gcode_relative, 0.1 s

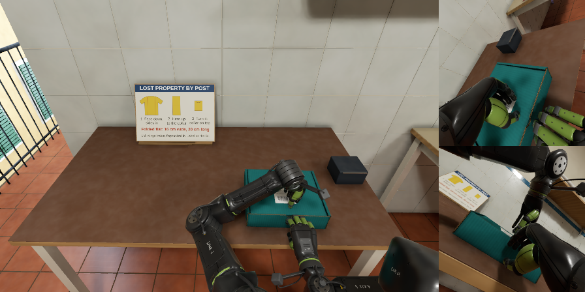R 416 183 852, 70 30 -64, 59 24 77, 26, tips 15 27 124, 21 67 125, 4 67 126, -13 68 121, -28 70 109. L 495 191 901, -5 5 -100, -96 28 6, 22, tips 15 -28 124, 22 -65 125, 4 -66 125, -13 -66 122, -28 -68 109. Base. Camera -127 211 1572, 74 31 -60, 39 -92 -1

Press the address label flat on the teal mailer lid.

T1 G91 G1 X-3.3 Y-8.3 Z4.6 A-0.1 B0.3 C0.3 S33.5
T1 M100 (thumb) 0.0 -1.8 0.0
T1 M100 (index) 0.0 1.8 0.0
T1 M100 (middle) 0.0 1.6 0.0
T1 M100 (ring) 0.0 1.6 0.0
T1 M100 (little) 0.0 1.4 0.0
T2 G91 G1 X-1.6 Y3.9 Z8.8 A-0.7 B-0.5 C0.3 S31.3
T2 M100 (thumb) -0.1 1.9 0.0
T2 M100 (index) -0.3 -1.9 -0.3
T2 M100 (middle) 0.0 -2.1 0.0
T2 M100 (ring) 0.0 -2.1 0.0
T2 M100 (little) 0.0 -2.1 0.0
